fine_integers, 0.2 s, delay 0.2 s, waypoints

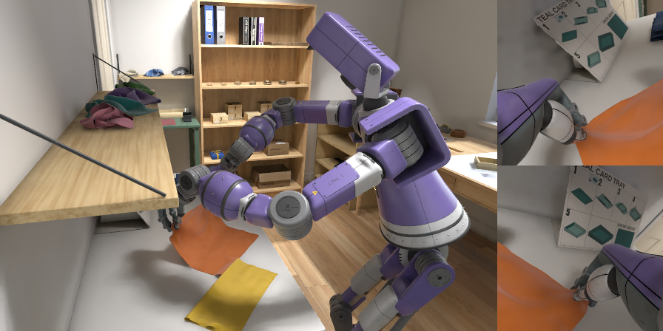R 597 -84 912, 7 12 -99, 97 -24 4, 0, tips 14 46 125, 22 51 126, 4 50 126, -12 46 122. L 657 115 913, -1 -14 -99, -94 34 -3, 0, tips 10 -40 124, 21 -44 123, 3 -50 126, -13 -47 122. Base. Camera 324 1064 1460, 10 -94 -33, -99 -12 2
59665,-8443,91184,-24251,-18959,-2002,0,1378,4575,12464,2189,5110,12592,370,5047,12595,-1205,4643,12181,65672,11493,91263,17530,-24912,1600,0,1026,-4003,12447,2124,-4395,12343,306,-4965,12616,-1251,-4742,12206,0,0,0

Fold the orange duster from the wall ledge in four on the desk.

60575,-8771,90615,-24317,-19022,-2192,11,1924,8161,10569,1838,2714,11392,492,3843,11925,-1251,4718,12164,66627,11282,90614,17595,-25024,1819,0,1944,-7623,10573,1816,-2775,11498,467,-3668,11954,-1249,-4779,12203,25,19,3
